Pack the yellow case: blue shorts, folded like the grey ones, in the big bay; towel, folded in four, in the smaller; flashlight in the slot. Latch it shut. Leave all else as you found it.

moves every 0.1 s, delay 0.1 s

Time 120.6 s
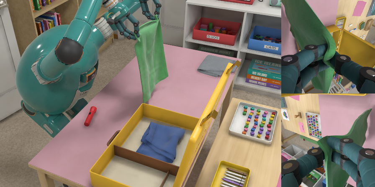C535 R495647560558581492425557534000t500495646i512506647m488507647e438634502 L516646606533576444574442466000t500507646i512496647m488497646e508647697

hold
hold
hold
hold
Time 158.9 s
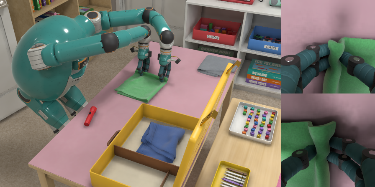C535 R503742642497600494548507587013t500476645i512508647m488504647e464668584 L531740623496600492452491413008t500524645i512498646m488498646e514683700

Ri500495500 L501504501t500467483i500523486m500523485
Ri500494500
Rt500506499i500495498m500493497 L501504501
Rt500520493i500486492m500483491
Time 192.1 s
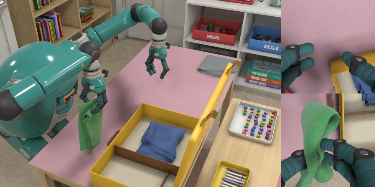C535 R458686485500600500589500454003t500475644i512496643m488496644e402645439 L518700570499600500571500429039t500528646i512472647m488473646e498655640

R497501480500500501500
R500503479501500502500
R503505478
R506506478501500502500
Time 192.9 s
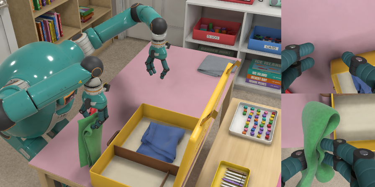C535 R461689468496600503589505454003t500475644i512496643m488496644e397651435 L518700570499600500571500429039t500528646i512472647m488473646e498655640

R519505490501500504500
R521504490501500503500
R521506490502500503500
R521506491502500503500
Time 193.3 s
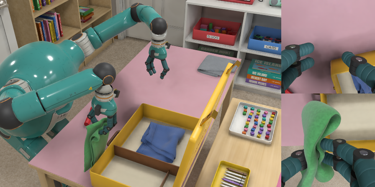C535 R470692462491599505588511454003t500475644i512496643m488496644e406652438 L518700570499600500571500429039t500528646i512472647m488473646e498655640

R520507491501500503500
R520508491500500502500
R519510491500500502500
R518511491501500501500
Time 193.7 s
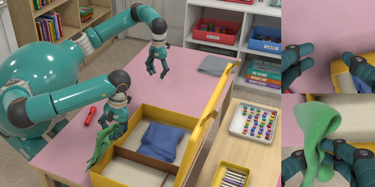C535 R477695459487599507588515454003t500475644i512496643m488496644e413653440 L518700570499600500571500429039t500528646i512472647m488473646e498655640

R518512491501500501500
R517512492
R516513493
R514514493e511505505
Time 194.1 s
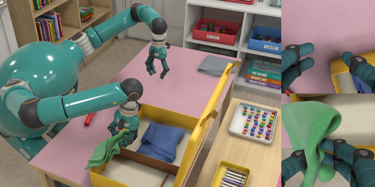C535 R486701455485599508587517454003t500475644i512496643m488496644e421657443 L518700570499600500571500429039t500528646i512472647m488473646e498655640

R513515493e510504505
R513515494
R513516495499500499500
R512516494
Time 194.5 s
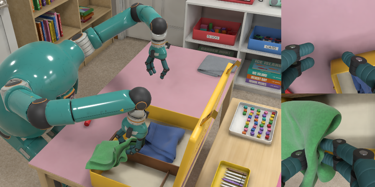C535 R491706453485599508587517454003t500475644i512496643m488496644e425658445 L518700570499600500571500429039t500528646i512472647m488473646e498655640

R511516494
R511516495500500499500
R510516496499500498500
R510515495
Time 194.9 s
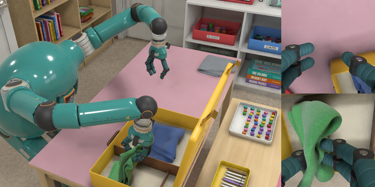C535 R496713451486599507588516454003t500475644i512496643m488496644e429662446 L518700570499600500571500429039t500528646i512472647m488473646e498655640

R509515495499500499500
R509516496
R509515496500500499500
R508514497500500498500
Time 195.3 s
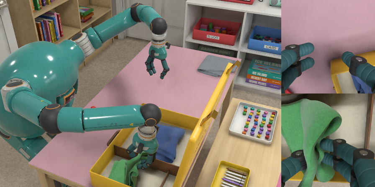C535 R500720449488599506588513454003t500475644i512496643m488496644e432666448 L518700570499600500571500429039t500528646i512472647m488473646e498655640

R507514497
R506513497
R506513496499500500500
R506513497
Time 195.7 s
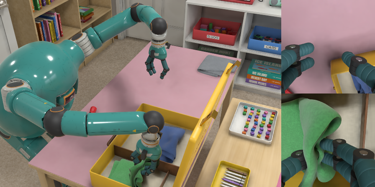C535 R503726447490599506588512454003t500475644i512496643m488496644e434669448 L518700570499600500571500429039t500528646i512472647m488473646e498655640

R505513498e505504504 Le500500499
R505512498500500499500
R505510498
R503506498
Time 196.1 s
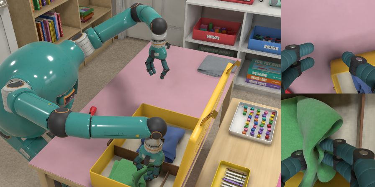C535 R506732446490599505588511454003t500475644i512496643m488496644e436672450 L518700570499600500571500429039t500528646i512472647m488473646e498655640

hold
R500500500
hold
hold
R499502500499500499500
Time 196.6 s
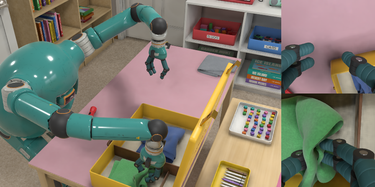C535 R506733446491599505588511454003t500475644i512496643m488496644e437673450 L518700570499600500571500429039t500528646i512472647m488473646e498655640

R498505501
R497506502499500498500
R498506502499499498500
R499503501499499499500
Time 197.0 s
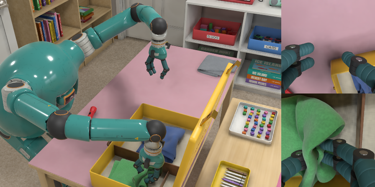C535 R506735446493600504588508454003t500475644i512496643m488496644e434673448 L518700570499600500571500429039t500528646i512472647m488473646e498655640

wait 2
R500501500
Rt500531486i500482488m500480487
Rt500524491i500493494m500491493
Rt500509498i500514501m500513500
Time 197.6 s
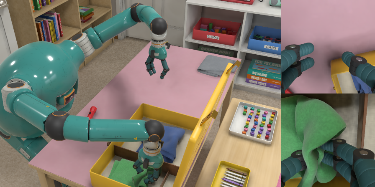C535 R506736446494600503589507454004t500476644i512497643m488497644e434673448 L518700570499600500571500429039t500528646i512472647m488473646e498655640

Rt500497501i500528503m500528502
Rt500494502i500529503m500529502
Rt500491502i500525501m500525501
Rt500494502i500509501m500510501
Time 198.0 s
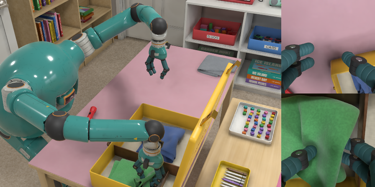C535 R506736446494600503589507454032t500474645i512523646m488523646e434673448 L518700570499600500571500429039t500528646i512472647m488473646e498655640

Rt500496501i500501500m500501500
Rt500501500i500499500m500499500
Rt500510498i500494499m500494499
R500499500t500516495i500490497m500490497
Rt500514496i500490498m500490498
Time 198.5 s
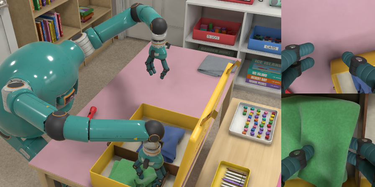C535 R505736446494600503589507454033t500476645i512526646m488526646e434673448 L518700570499600500571500429039t500528646i512472647m488473646e498655640

R500498500t500506498i500494499m500494499
R501497499t500500501i500498501m500498501
R502496499t500498502i500500501m500500501
R503496499t500498502i500501501m500501501
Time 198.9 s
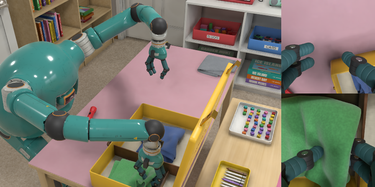C535 R506735446494600503589507454018t500485642i512519645m488519645e434672448 L518700570499600500571500429039t500528646i512472647m488473646e498655640

R504496498
R505495497t500499501
R505495498
hold
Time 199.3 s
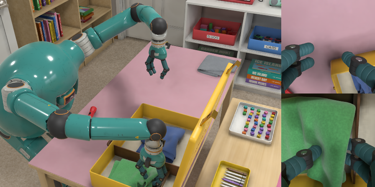C535 R507733445494600503589507454021t500482644i512520646m488520646e436672450 L518700570499600500571500429039t500528646i512472647m488473646e498655640

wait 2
Ri500501501
Rm500501501
Rt500499500
hold
Rm500499500
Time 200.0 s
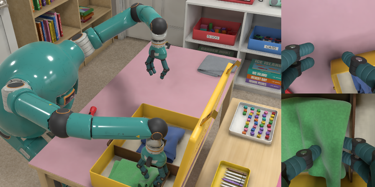C535 R508733445494600503589507454023t500482645i512521647m488521647e437672450 L518700570499600500571500429039t500528646i512472647m488473646e498655640

Rm500499500
R501500499t500498501i500501500m500501500
R502499499t500493501i500506500m500506500
R503498499t500488501i500510500m500510500
R503497499t500488500i500509500m500510500
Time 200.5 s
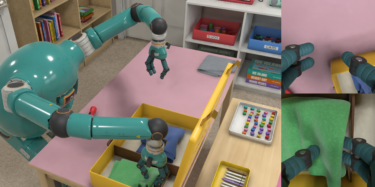C535 R508733445494600503589507454030t500477646i512524647m488524647e438672451 L518700570499600500571500429039t500528646i512472647m488473646e498655640

R503497499
R502496499
R502495499
R501493499
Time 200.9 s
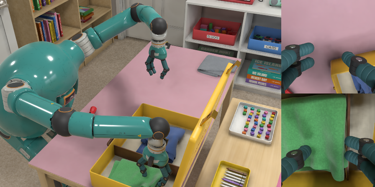C535 R510731445494600503589507454048t500467646i512531647m488532647e439672453 L518700570499600500571500429039t500528646i512472647m488473646e498655640

R501489500499501499500
R500485500499501498500
R499483500498500497500
R499481500498500496500
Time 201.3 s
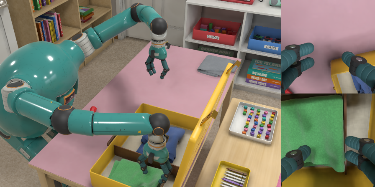C535 R510727445495600502588505453048t500467646i512532647m488532647e438670452 L518700570499600500571500429039t500528646i512472647m488473646e498655640

R499481501499500496500e491487495
R498480502e492487498
R497481506499499499500e495489499
R496481511e495487500
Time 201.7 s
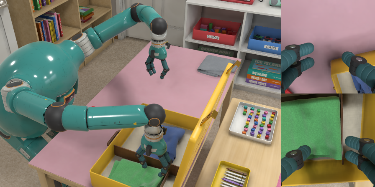C535 R509719445500600500589500454048t500467646i512532647m488532647e435665450 L518700570499600500571500429039t500528646i512472647m488473646e498655640

R493481516500498500500e495487499
R492480519
R491482522500498500500
R489484523
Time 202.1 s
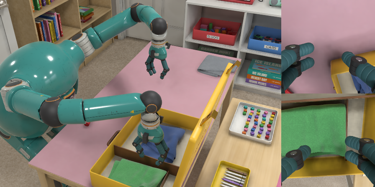C535 R507710451501600500590499456048t500467646i512532647m488532647e432660450 L518700570499600500571500429039t500528646i512472647m488473646e498655640

R488487522501499501500
R488489520501499500500
R488490518
R487491517
